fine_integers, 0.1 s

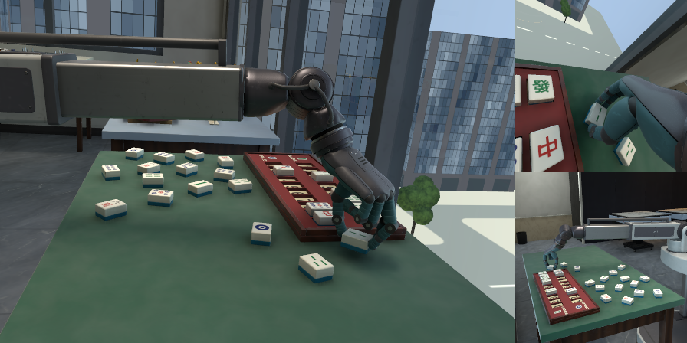R 862 -23 36, 0 0 -100, 82 -57 0, 38, tips 15 18 122, 24 71 123, 6 71 123, -8 29 71, -16 30 62. Base. Camera 669 -642 306, 4 96 -28, 100 -2 9
86186,-2290,3619,-27792,-14546,26,3754,1480,1831,12174,2405,7061,12287,645,7109,12301,-804,2929,7105,-1618,2966,6155,0,0,0

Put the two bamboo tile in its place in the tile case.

86084,-266,6312,-27500,-15110,25,2246,1548,2904,11970,2300,6512,12187,642,6609,12195,-804,2829,6704,-1578,2994,6028,6,5,0
